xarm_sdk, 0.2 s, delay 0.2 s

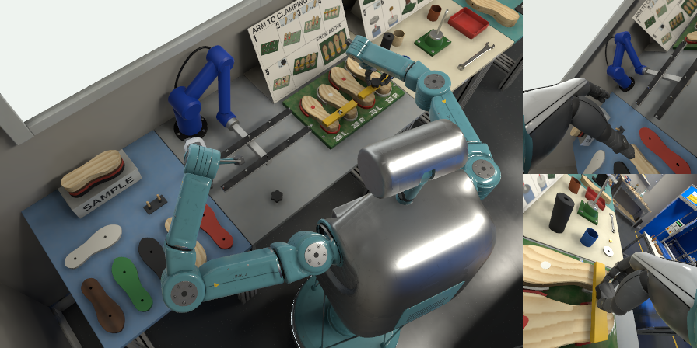R 618 -338 90, 0 0 -100, -23 -97 0, 31, tips 12 23 124, 24 70 125, 4 70 125. L 400 389 331, 0 0 -100, -100 0 0, 96, tips 15 12 123, 21 -106 124, 4 -106 125. Base. Camera -197 484 1345, 44 -20 -88, -41 -91 0
right.set_servo_cartesian([617.7, -337.8, 90.0, -179.8, 0.3, -13.6])
right.set_gripper_position(279)
right.move_thumb(12.3, 23.4, 124.0)
right.move_index(23.7, 69.6, 125.1)
right.move_middle(3.7, 70.2, 125.2)
left.set_servo_cartesian([400.2, 388.9, 331.1, 179.9, 0.0, -90.0])
left.set_gripper_position(850)
left.move_thumb(15.2, 12.0, 123.1)
left.move_index(21.2, -105.7, 124.2)
left.move_middle(4.1, -106.2, 125.3)
base.move(0.0, 0.0, 0.0)

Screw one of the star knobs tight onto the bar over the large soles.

right.set_servo_cartesian([616.5, -337.4, 91.1, -179.8, 0.3, -13.5])
right.set_gripper_position(150)
right.move_thumb(23.1, 53.4, 114.0)
right.move_index(20.5, 49.6, 118.5)
right.move_middle(4.2, 58.7, 121.5)
left.set_servo_cartesian([399.3, 389.2, 331.3, 180.0, 0.0, -90.0])
base.move(-0.2, 0.0, 0.0)
